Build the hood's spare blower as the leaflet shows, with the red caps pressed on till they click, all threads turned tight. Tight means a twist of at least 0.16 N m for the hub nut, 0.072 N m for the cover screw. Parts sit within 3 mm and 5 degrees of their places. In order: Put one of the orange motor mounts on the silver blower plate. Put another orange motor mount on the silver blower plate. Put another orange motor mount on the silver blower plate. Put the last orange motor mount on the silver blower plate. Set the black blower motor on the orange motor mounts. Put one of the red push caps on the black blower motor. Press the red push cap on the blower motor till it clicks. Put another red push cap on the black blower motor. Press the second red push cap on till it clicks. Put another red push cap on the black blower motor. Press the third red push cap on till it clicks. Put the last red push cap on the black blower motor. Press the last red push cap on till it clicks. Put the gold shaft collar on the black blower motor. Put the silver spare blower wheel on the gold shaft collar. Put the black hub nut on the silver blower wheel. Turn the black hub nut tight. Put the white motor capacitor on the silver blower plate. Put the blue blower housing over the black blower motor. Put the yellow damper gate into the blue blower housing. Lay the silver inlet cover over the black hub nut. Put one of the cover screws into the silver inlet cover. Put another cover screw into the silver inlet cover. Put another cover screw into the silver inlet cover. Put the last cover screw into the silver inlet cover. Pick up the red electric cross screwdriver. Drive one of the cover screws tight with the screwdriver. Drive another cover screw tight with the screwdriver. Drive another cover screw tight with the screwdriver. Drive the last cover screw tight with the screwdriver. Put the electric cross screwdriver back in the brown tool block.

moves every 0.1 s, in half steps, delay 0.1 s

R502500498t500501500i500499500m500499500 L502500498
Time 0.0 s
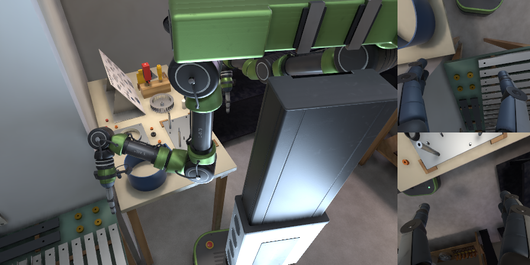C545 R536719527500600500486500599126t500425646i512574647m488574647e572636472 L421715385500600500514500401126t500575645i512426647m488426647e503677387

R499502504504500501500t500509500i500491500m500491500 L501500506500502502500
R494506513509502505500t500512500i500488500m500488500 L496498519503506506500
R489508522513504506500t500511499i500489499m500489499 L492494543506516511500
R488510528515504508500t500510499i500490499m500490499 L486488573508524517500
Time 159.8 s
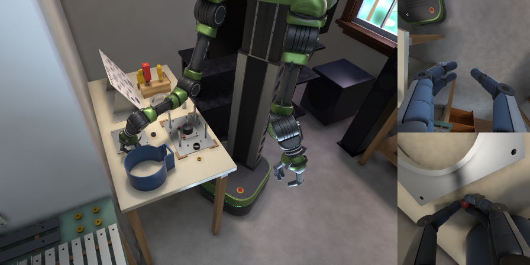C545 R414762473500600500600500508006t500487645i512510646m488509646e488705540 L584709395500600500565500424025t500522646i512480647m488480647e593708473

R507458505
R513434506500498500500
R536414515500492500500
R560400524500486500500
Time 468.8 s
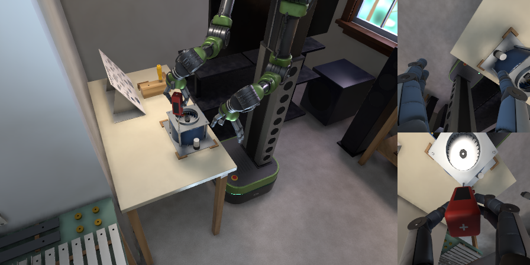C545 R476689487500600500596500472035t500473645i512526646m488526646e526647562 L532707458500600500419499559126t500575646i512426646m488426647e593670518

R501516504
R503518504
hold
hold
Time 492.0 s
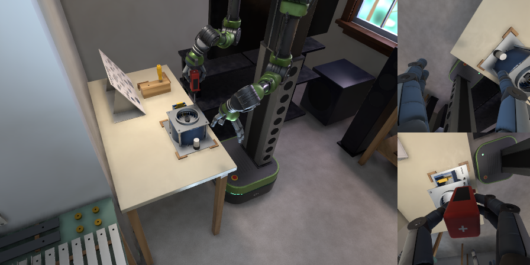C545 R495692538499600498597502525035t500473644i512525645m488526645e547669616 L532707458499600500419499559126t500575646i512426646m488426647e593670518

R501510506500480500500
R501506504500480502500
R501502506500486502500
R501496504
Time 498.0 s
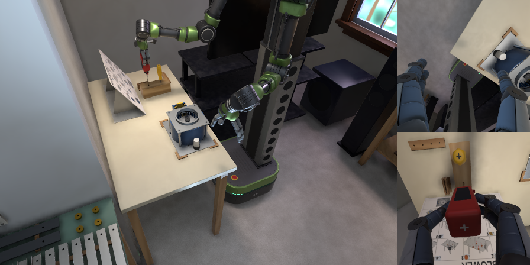C545 R420704606500600499542499409035t500474644i512526646m488526646e511661610 L532707458500600500419500559126t500575646i512426646m488426647e593670518

R502514502
R502520502
R502520502
R502514500
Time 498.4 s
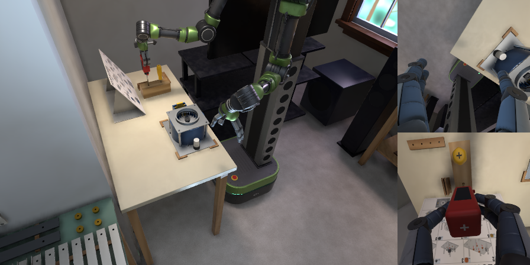C545 R420707606500600499542499409035t500474644i512526646m488526646e511661610 L532707458500600500419500559126t500575646i512426646m488426647e593670518

R502508500
hold
hold
hold
R502510502
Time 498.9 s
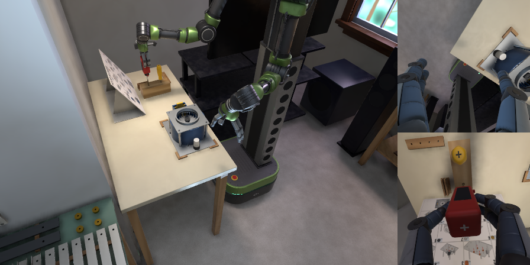C545 R420708606500600499542499409035t500474644i512526646m488526646e511661610 L532707458500600500419500559126t500575646i512426646m488426647e593670518

R502522502
R502540502
R502552502
R502556500
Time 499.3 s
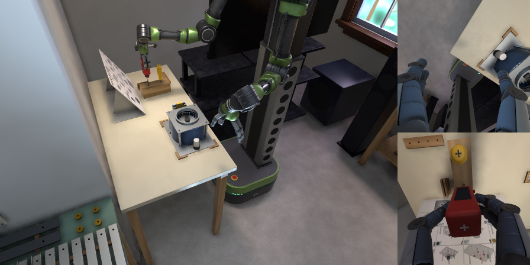C545 R420712606500600499542499409035t500474644i512526646m488526646e511661610 L532707458500600500419500559126t500575646i512426646m488426647e593670518

R502550500
R502538500
R502526500
R502516502
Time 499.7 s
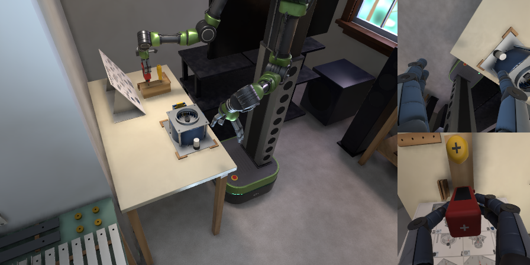C545 R419720606500600499542499409035t500474644i512526646m488526646e511661610 L532707458500600500419500559126t500575646i512426646m488426647e593670518

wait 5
R502502500t500517495i500485496m500485496
Rt500501500i500499500m500499500
Rt500499500i500501500m500501500
Rt500498500i500503500m500503500
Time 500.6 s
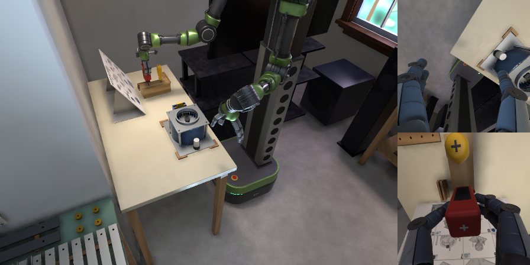C545 R419721606499600499542499409037t500473645i512527646m488527646e511661610 L532707458500600500419499559126t500575646i512426646m488426647e593670518

Rt500497500i500503500m500503500
Rt500493500i500507500m500507500
Rt500493500
Ri500505500
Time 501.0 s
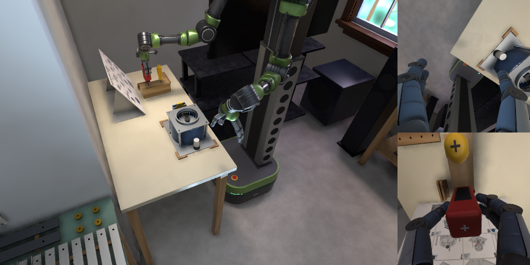C545 R420721606500600499542499409046t500468645i512531646m488531646e511661610 L532707458500600500419499559126t500575646i512426646m488426647e593670518

hold
hold
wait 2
R502490502
R502476502
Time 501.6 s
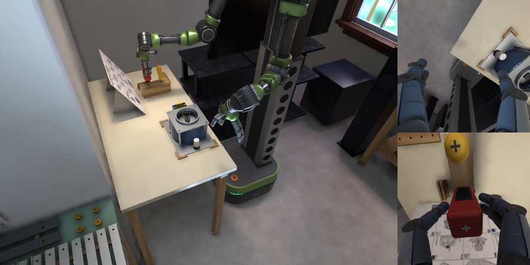C545 R420721606500600499542499409055t500464645i512536646m488535646e511661610 L532707458500600500419499559126t500575646i512426646m488426647e593670518

R502460502
R502448500
R502442500
R502438500
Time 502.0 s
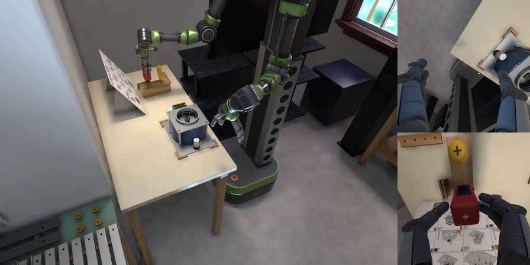C545 R420715606499600499542500409055t500464645i512536646m488535646e512662610 L532707458500600500419500559126t500575646i512426646m488426647e593670518

R502438500
R506436501
R523430503
R545422506
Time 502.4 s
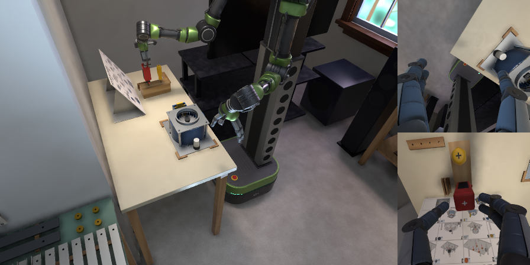C545 R420705606499600499542500409055t500464645i512536646m488535646e511661610 L532707458500600500419500559126t500575646i512426646m488426647e593670518

R578420510
R602418510
R617420512
R617424512
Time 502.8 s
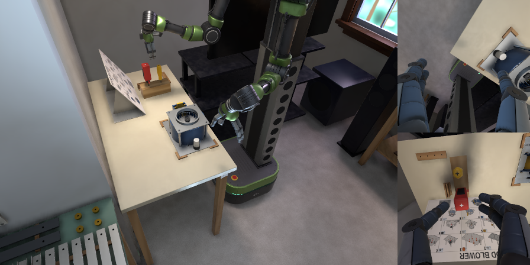C545 R431692607499600499542500409055t500464645i512536646m488535646e518664611 L532707458500600500419500559126t500575646i512426646m488426647e593670518

R604444510
R584470509
R557500506
R531520504
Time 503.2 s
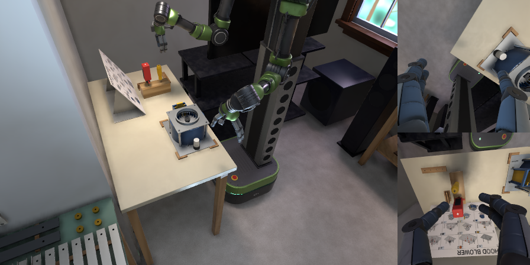C545 R447684608499600499542500409055t500464645i512536646m488535646e528667614 L532707458500600500419499559126t500575646i512426646m488426647e593670518

R514522502
R506516501
hold
hold
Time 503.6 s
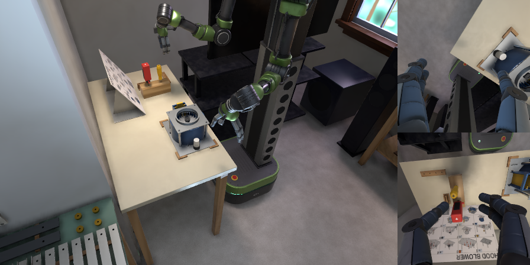C545 R449686609499600499542500409055t500464645i512536646m488535646e532668615 L532707458500600500419500559126t500575646i512426646m488426647e593670518

hold
hold
hold
hold
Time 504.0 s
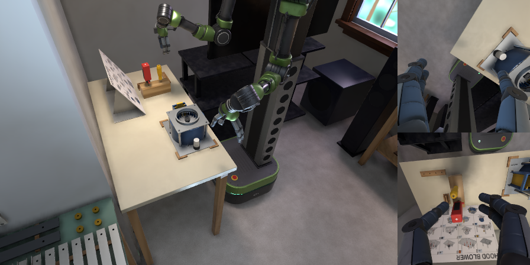C545 R450686609500600499542500409055t500464645i512536646m488535646e533668615 L532707458500600500419499559126t500575646i512426646m488426647e593670518

hold
hold
hold
hold
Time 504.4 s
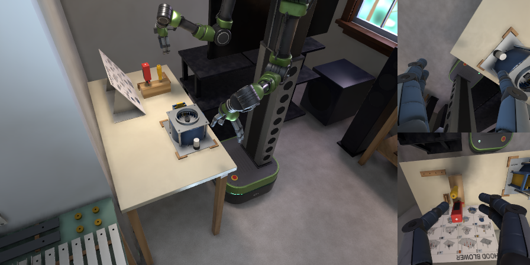C545 R449686609500600499542500409055t500464645i512536646m488535646e533668615 L532707458500600500419499559126t500575646i512426646m488426647e593670518

done
